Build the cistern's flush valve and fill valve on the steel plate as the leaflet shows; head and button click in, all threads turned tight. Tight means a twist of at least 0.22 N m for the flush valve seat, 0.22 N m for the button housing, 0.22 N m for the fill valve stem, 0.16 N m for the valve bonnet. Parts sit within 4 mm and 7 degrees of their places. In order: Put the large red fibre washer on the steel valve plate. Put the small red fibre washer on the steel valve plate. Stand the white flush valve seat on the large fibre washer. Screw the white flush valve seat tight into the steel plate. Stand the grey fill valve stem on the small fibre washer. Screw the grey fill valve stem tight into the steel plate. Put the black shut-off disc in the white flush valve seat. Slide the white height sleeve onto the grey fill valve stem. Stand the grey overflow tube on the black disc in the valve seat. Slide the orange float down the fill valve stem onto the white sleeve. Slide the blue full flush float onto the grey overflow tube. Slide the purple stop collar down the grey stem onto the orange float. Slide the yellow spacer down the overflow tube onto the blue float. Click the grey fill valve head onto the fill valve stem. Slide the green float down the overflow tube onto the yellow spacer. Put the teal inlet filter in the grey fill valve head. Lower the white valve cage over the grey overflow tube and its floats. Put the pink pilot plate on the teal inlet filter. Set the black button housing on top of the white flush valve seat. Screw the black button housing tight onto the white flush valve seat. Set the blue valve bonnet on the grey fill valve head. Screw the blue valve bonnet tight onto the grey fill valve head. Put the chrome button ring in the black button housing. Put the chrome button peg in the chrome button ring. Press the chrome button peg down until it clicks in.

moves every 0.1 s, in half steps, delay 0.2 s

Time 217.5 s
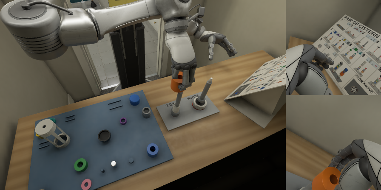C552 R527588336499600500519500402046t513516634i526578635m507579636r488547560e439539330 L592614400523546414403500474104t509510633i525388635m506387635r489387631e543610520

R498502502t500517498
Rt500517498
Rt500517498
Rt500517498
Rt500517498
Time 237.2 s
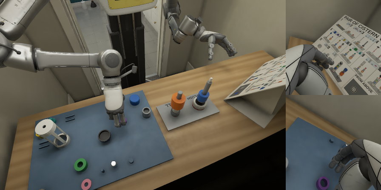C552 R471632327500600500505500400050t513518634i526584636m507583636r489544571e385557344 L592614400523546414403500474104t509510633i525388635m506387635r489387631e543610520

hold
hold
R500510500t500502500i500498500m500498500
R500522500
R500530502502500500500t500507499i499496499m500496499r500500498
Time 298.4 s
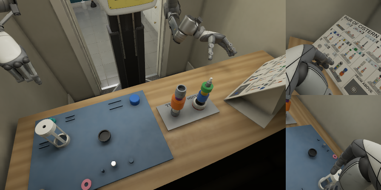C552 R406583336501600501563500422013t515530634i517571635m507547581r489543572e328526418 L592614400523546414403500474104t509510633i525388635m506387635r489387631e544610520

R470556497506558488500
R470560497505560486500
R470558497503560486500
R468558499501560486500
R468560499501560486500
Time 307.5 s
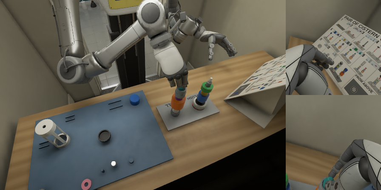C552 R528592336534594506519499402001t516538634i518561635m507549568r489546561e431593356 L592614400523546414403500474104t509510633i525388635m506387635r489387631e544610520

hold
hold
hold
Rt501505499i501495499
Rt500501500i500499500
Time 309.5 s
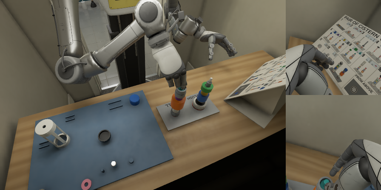C552 R526590335534594506519499402007t516534634i517568635m507548572r489545565e430591354 L592614400523546414403500474104t509510633i525388635m506387635r489387631e544610520

Rm500501504
Rm499500502
Rt500499501i500502501m499499503
Rt498490502i500513502m499500511
Rt496475503i503527503m499514538
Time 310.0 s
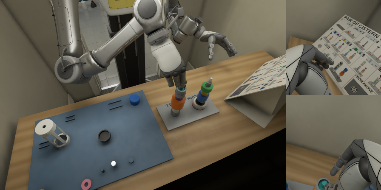C552 R526589335534594506519499402009t516533634i516569636m507547579r489544571e430591354 L592614400523546414403500474104t509510633i525388635m506387635r489387631e544610520

Rt494464500i506534500m498538551
Rt495468497i505529497m500561542
Ri506517496m501546518
Ri504507498m502529502
Rm501512499
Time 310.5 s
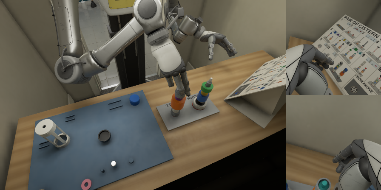C552 R526589335534594506519499402090t509495634i522607636m505594636r489544571e430591354 L592614400523546414403500474104t509510633i525388635m506387635r489387631e544610520

hold
R480498495t501505501i501500500m500493500
R451496484500504500500t501508501i501496500m500488500
R419496473500506498500t502510500i500493499m500488500
R395496466500508496500t502510500i500494499m500495500e402504510
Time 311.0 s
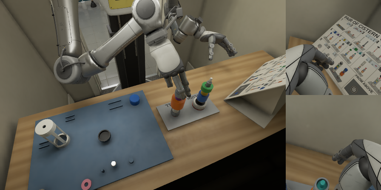C552 R522589334534594506518499402094t510495634i526607637m507605635r489544571e426592354 L592614400523546414403500474104t509510633i525388635m506387635r489387631e544610520

R381498462500508496500t501509500m500495500
R377500459500506498500t501503500i500496499m500495500
R380500457500506498500t500503500
R382502458500508498500i500496500
R382502458500508498500t500502500i500499500m500498500e386482540
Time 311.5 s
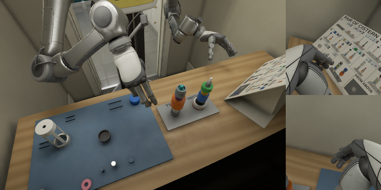C552 R496589325536593504513499401075t511506634i525598635m507596635r489544571e405592358 L592614400523546414403500474104t509510633i525388635m506387635r489387631e544610520

R380504457500506498500t500507500i500497501m500496500r500500498
R380504457500506498500t500499500i500499500m501500500r500500501
R379504461500508496500t500498500i500499500m500502500r500500501
R379504465500508496500m500502500
R377504471500508498500
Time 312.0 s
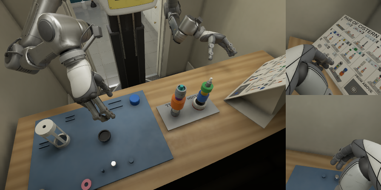C552 R463590312539592502507500400070t512508634i525595636m507594635r489544571e371587372 L592614400523546414403500474104t509510633i525388635m506387635r489387631e544610520

R377504477500510498500
R376504485500510498500
R376504491500512498500
R378506497498512498500
R390512502498510498500
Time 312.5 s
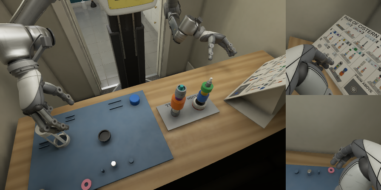C552 R431592306542591500499500400071t511507634i525595636m507595635r489544572e351580391 L592614400523546414403500474104t509510633i525388635m506387635r489387631e544610520

R406524502500508500500
R432536501500506500500
R460544502500504500500
R484536503
R496518502
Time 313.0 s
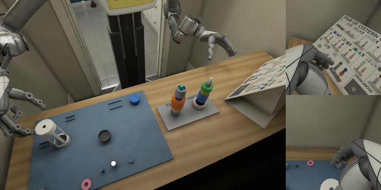C552 R410598306544590497493500400071t511507634i525595636m507595635r489544572e344577405 L592614400523546414403500474104t509510633i525388635m506387635r489387631e544610520

hold
hold
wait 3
R506496504
hold
hold
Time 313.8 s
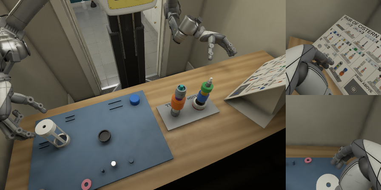C552 R409601306543590496492500400071t511507634i525595636m507595635r489544572e345579407 L592614400523546414403500474104t509510633i525388635m506387635r489387631e544610520

hold
R502510502500502500500
R504522502
R506528502
R504528502
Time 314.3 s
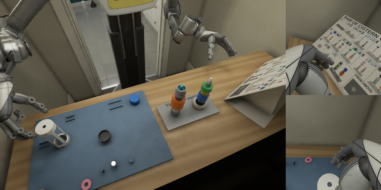C552 R409604306543590496491500400071t511507634i525595636m507595635r489544572e346581408 L592614400523546414403500474104t509510633i525388635m506387635r489387631e544610520

R502526502
R502524502
R502514502
hold
hold
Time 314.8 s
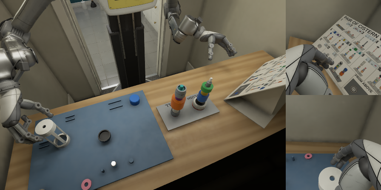C552 R410610306543590496491500400071t511507634i525595636m507595635r489544572e348585409 L592614400523546414403500474104t509510633i525388635m506387635r489387631e544610520

hold
Rt500503500i500498500m500496500
Rt501504500i500496500m500495500
Rm500495500
Rt501504500i500496500m500495500
Rt501504500i500496500m500495500
Rt501504500i500496500m500495500
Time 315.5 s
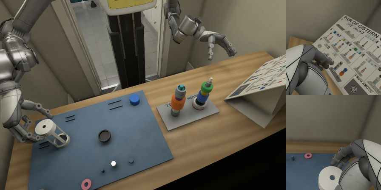C552 R410610306543590496491500400063t512511634i525591636m507589635r489544572e348585409 L592614400523546414403500474104t509510633i525388635m506387635r489387631e544610520

Rt501504500i500495500m500495500
Rt501504500i500495500m500495500
Rt500499500i500495500m500500499
Ri500495500m500501500
Ri500495500
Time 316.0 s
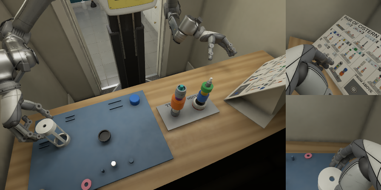C552 R410610306543590496491500400054t513514634i525584636m507584636r489544572e348585409 L592614400523546414403500474104t509510633i525388635m506387635r489387631e544610520

Rt500506500i500499500m500497500r500500499
Rt501514499i500497499m500493499r500500497
Rt502520498i499494499m500491498
R500488502t501518497i499491498r500500497
R500472502t501519497i499490498m500490497r500500497
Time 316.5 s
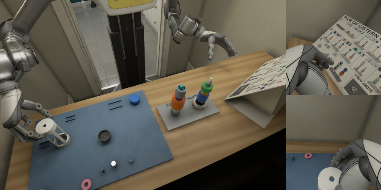C552 R410610306543590496491500400051t513515634i526582636m507584636r489544569e348585409 L592614400523546414403500474104t509510633i525388635m506387635r489387631e544610520

R506444504t501518497r500500497
R514418505t501518498m500490498r500500497
R532400505500498500500t501519497r500501497
R556394508t501519497i499491499r500501497
R584404511500496500500t501519497r500501497
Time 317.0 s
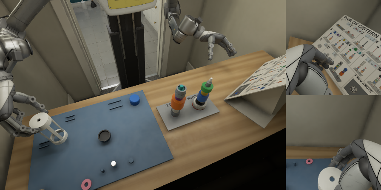C552 R413595306543590496491500400050t513515634i526581635m507583635r489544564e345578404 L592614400523546414403500474104t509510633i525388635m506387635r489387631e544610520

R606422512500494500500t501519497
R620444509500494500500t501519497r500501498
R626460503500494500500t501519497
R630474499t501519497r500501499
R632484493500496500500t501519497
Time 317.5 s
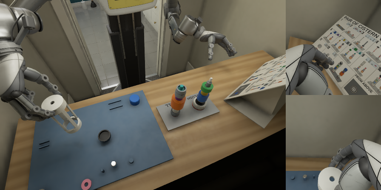C552 R439578308543590498495500400050t513516634i526581635m507583635r489546561e353574381 L592614400523546414403500474104t509510633i525388635m506387635r489387631e544610520

R633494489500496498500t501519497
R633500485500494498500t501519497
R631506483t501519497
R631510483500496500500t501519497
R631510489498496500500t501519497
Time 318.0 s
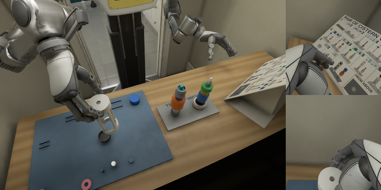C552 R469577305543590500498500400050t513516634i526581635m507583635r489546560e374577361 L592614400523546414403500474104t509510633i525388635m506387635r489387631e544610520

R630506497498496500500t501519497
R630498511498496498500t501519497
R627492525t501519497e613498468
R623484539500498498500t501519497e611492474
R618476552500498498500t501519497e611488480
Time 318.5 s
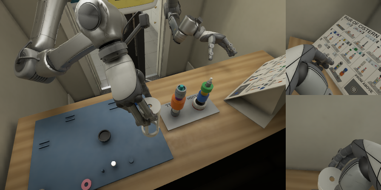C552 R506578304543590501502500400050t513516634i526581635m507583635r489546560e409579346 L592614400523546414403500474104t509510633i525388635m506387635r489387631e544610520

R612468564500496498500t501519497
R603462574t501519497
R593456582t501519497
R587454587498498500500t501519497
R581454589t501519497e602470506
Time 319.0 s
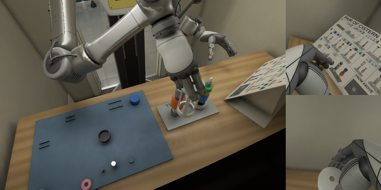C552 R532571318543590502504500400050t513516634i526581635m507583635r489546560e432576343 L592614400523546414403500474104t509510633i525388635m506387635r489387631e544610520

R575456589500496500500t501519497e588454499
R565462582t501519497e566434488
R555470570t502519497e551426484
R542484554t502519497e535434485
R529498539t502519497e519450487
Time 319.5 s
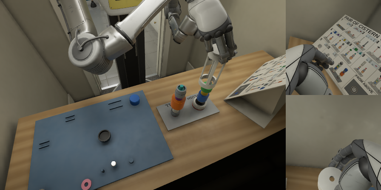C552 R553561342543590502505499400050t513516634i526581635m507583635r489546560e459562342 L592614400523546414403500474104t509510633i525388635m506387635r489387631e544610520

R515504523t502519497e506468490
R506502510t502519497e500486494
Rt502519497
Rt502519497
Rt502519497
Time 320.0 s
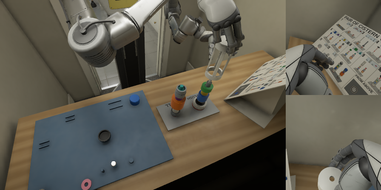C552 R558561347543590502505500400050t513516634i526582635m507583635r489546560e462555340 L592614400523546414403500474104t509510633i525388635m506387635r489387631e544610520

R496498502t502519497
Rt502519497
R492498500t502519497
R492498500t502519497
Rt502519497
R496498502t502519497
Rt502519497
Rt502519497
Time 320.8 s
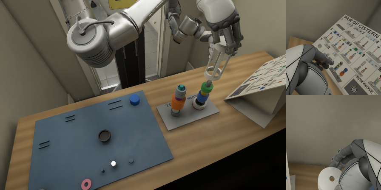C552 R557561347543590502506500400050t513516634i526582635m507583635r489546560e461555340 L592614400523546414403500474104t509510633i525388635m506387635r489387631e544610520

R500500502500500502500t502519497
R506506500502500504500t502519497e502486496
R508518500502500504500t502519497e496480492
R504534500t502519497e490492494
R498544500t502519497e484512497
R496546500t502519497e486522501
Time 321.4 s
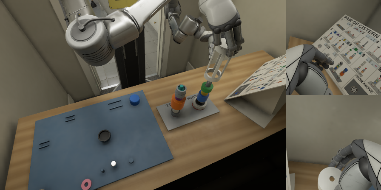C552 R559565347541591503506501400050t513516634i526582635m507583635r489546560e461553339 L592614400523546414403500474104t509510633i525388635m506387635r489387631e544610520

R496540502t502519497
R496528502t502519497
R498518502t502519497
R498514502t502519497
R498508502t502519497
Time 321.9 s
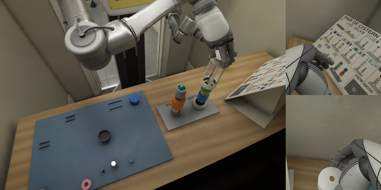C552 R559574347541591503506501400050t513516634i526582635m507583635r489546560e459557340 L592614400523546414403500474104t509510633i525388635m506387635r489387631e544610520

R496504502t502519497
Rt502519497
Rt502519497
Rt502519497
Rt502519497
R496502500t502519498
R496500500t502519498
Rt502519497
hold
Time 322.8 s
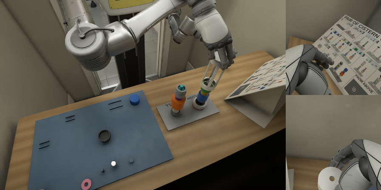C552 R559575347541591503506501400050t513516634i526581635m507583635r489546560e458558340 L592614400523546414403500474104t509510633i525388635m506387635r489387631e544610520

R498502500
hold
R500502502
hold
R498502504
hold
R494502504
R494502502
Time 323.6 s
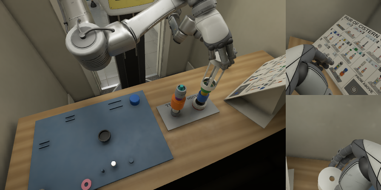C552 R559575347541591503506501400050t513516634i526581635m507583635r489546560e459558340 L592614400523546414403500474104t509510633i525388635m506387635r489387631e544610520

R494502500
hold
R498504500
hold
hold
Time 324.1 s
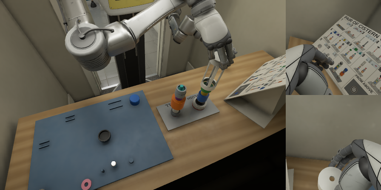C552 R559575347541591503506500400050t513516634i526581635m507583635r489546560e458558340 L592614400523546414403500474104t509510633i525388635m506387635r489387631e544610520

hold
R498494500
R498484502
R498480502
R496482502
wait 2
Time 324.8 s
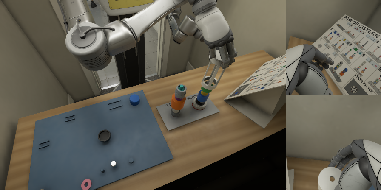C552 R559573347541591503506501400050t513516634i526581635m507583635r489546560e459557340 L592614400523546414403500474104t509510633i525388635m506387635r489387631e544610520

hold
R498506500500500502500
R496512498
R496516500502500502500
R496514500
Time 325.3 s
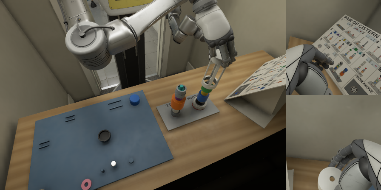C552 R559574346540592503506501400050t513516634i526581635m507583635r489546560e459557340 L592614400523546414403500474104t509510633i525388635m506387635r489387631e544610520

Re496498498
hold
hold
hold
R498518502
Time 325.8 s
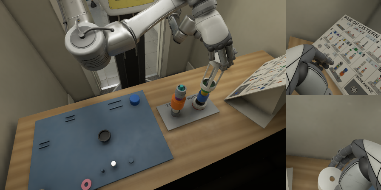C552 R559576346540592504506502400050t513516634i526581635m507583635r489546560e458558340 L592614400523546414403500474104t509510633i525388635m506387635r489387631e544610520

R498540502
R496558502
R496564502
R496564502e486528507
R498556502
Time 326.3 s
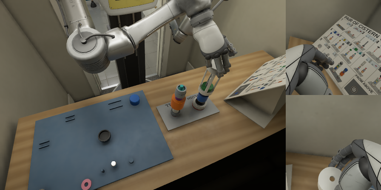C552 R558587346540592504506502400050t513516634i526581635m507583635r489546560e456564342 L592614400523546414403500474104t509510633i525388635m506387635r489387631e544610520

R498542502
R498528502
R496518502
R496514500
hold
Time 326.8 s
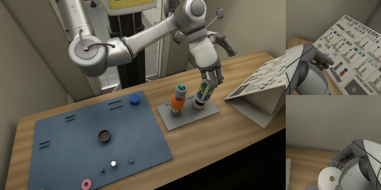C552 R559597346540592504506502400050t513516634i526581635m507583635r489546560e454569343 L592614400523546414403500474104t509510633i525388635m506387635r489387631e544610520

hold
R498498502
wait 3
R496504502
R498510502
R498514502
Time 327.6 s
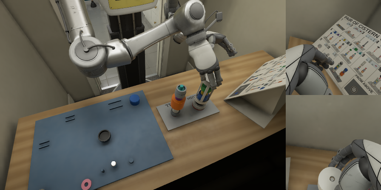C552 R558599346540592504506502400050t513516634i526581635m507583635r489546560e454570344 L592614400523546414403500474104t509510633i525388635m506387635r489387631e544610520

R498512502
R496510500
R496510500
hold
hold
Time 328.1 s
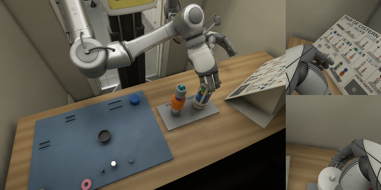C552 R559602346540592504506502400050t513516634i526581635m507583635r489546560e453571345 L592614400523546414403500474104t509510633i525388635m506387635r489387631e544610520

hold
R498502502
R498500502
hold
R498500502500500498500
hold
R496502502502500500500
R496502502502500502500
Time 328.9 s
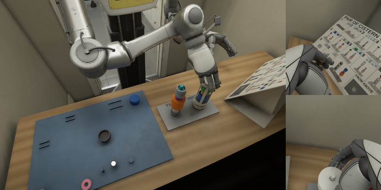C552 R559602346540591504505502400050t513516634i526581635m507583635r489546560e453572345 L592614400523546414403500474104t509510633i525388635m506387635r489387631e544610520

R496502502500500504500i498490498
R498502502498500502500
hold
R496502502498500500500e498496498
R496498500498500498500e498494496
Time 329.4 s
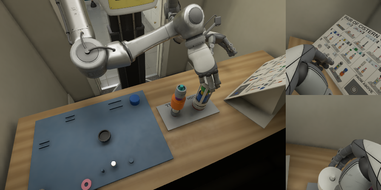C552 R559602346539592503505501400050t513516634i526581635m507583635r489546560e454571345 L592614400523546414403500474104t509510633i525388635m506387635r489387631e544610520

R498498502
R498498502502500498500
R498500502
hold
hold
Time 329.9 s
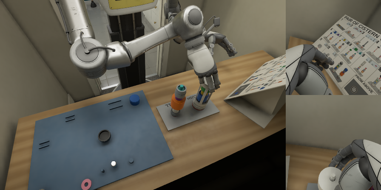C552 R559603346540592503505501400050t513516634i526581635m507583635r489546560e453571344 L592614400523546414403500474104t509510633i525388635m506387635r489387631e544610520

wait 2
Rt503514498i499493499m500493498
Rt501505500i500498500m500497500
Rt500499500i500501500m500501500
hold
R498500502i500501500m500501500
Rt500499500i500501500m500501500
Rt500497500i500503500m500503500
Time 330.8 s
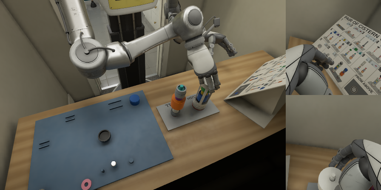C552 R559603346540592504506501400054t513514634i526583635m507585636r489546560e453571344 L592614400523546414403500474104t509510633i525388635m506387635r489387631e544610520

Rt499494500i500508500m500507500r500499503
Rt499496500m500506500r500499506
Rt500499500m500503500r500499506
R496494500i500501500r500499506
R488476500r500499505
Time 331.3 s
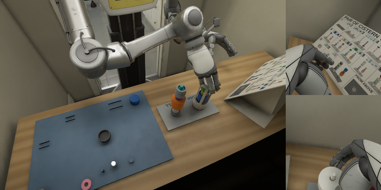C552 R559603346540592504506501400066t512509634i526591636m507591636r489545565e453571345 L592614400523546414403500474104t509510633i525388635m506387635r489387631e544610520

R478454499t500501500r500499504
R474444499
R474446499e491474484
R484466499500500502500
R494486502
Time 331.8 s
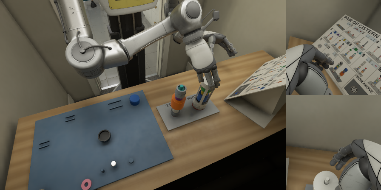C552 R555595346540591503505501400065t512510634i526591636m507591636r489544571e451568342 L592614400523546414403500474104t509510633i525388635m506387635r489387631e544610520

R498498502
hold
hold
Rt500498501i499503501m499495498
Rt499492501i496510501m498479488
Rt498485500i494516500m499460466
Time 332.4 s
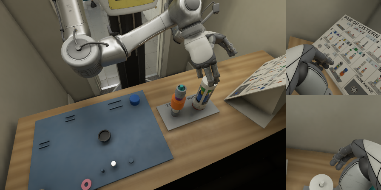C552 R554592346540592504505502400065t512510634i526591636m507591636r489544571e451567341 L592614400523546414403500474104t509510633i525388635m506387635r489387631e544610520

Rt497483498i493516498m500464457
Rt498488498i494510498m502481461
hold
Rm501499491
hold
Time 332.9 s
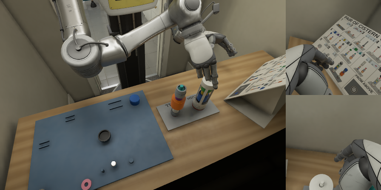C552 R554592346540592504505502400071t509492633i518611635m506548590r489544571e451567341 L592614400523546414403500474104t509510633i525388635m506387635r489387631e544610520

R494494500t501505501i500498501m500500498
R474480487500500502500t501508501i500495501
R449468470500502506500t502510501i500492501
R420476451498502508500t502510500i500491500e431478475
R398496436498502510500t502510499i500490499e403482476
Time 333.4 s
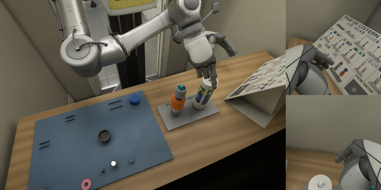C552 R551590344539592503505501400064t510496634i516606636m507547580r489544571e447565339 L592614400523546414403500474104t509510633i525388635m506387635r489387631e544610520

R387514428500502510500t502510496i500491497e387488482
R387522428502502510500t503510493i500491494e384492490
R391524428500502510500t503510490i500491491e388490498
R393526426500504512500t502509492i500491491e394488504
R395530424500504512500t501503496i500496495e400484508
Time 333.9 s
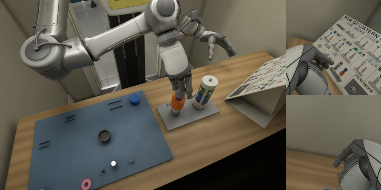C552 R527590329532595502504501400041t513512630i517591633m507547580r489544571e425562336 L592614400523546414403500474104t509510633i525388635m506387635r489387631e544610520

R397532422500504512500t500501498i500496497e405486512
R397534418498506512500e415484515
R399538418498506512500t500501500e425486517
R401540420500506512500t500502500i500499500e433484518
R403542422500506512500t499501502i500497500e441486518
